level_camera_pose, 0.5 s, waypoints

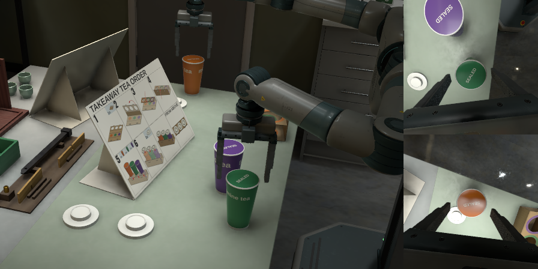R 2 735 1917, 0 100 0, 100 0 -6, 112. L 145 751 1107, 0 100 0, 100 0 -6, 112. Base. Camera 1712, 2 50 87, 100 -5 0
R501684729500600500600500494112 L536688527500600500600500494112 B500500500

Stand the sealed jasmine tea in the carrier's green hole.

L536699526500600500600500494097
